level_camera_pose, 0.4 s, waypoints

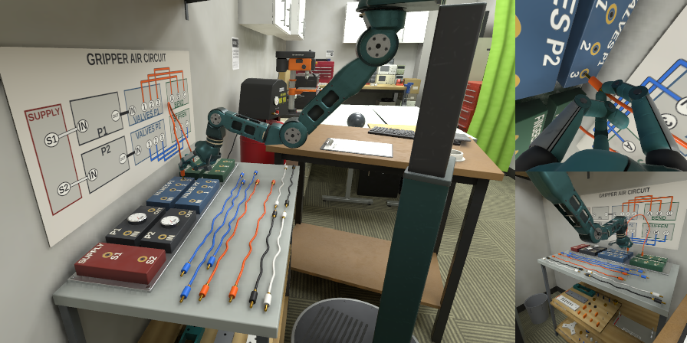R -273 400 1070, -79 60 14, -58 -80 14, 16, tips 0 29 105, 9 5 150, -8 5 150. Base. Camera 1350, 0 36 93, 100 0 0
R432600518421560514442420514016t500500500i500500500m500500500 B500500500

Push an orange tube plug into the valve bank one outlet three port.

R432605518421560514442420514016i483490488m517491488
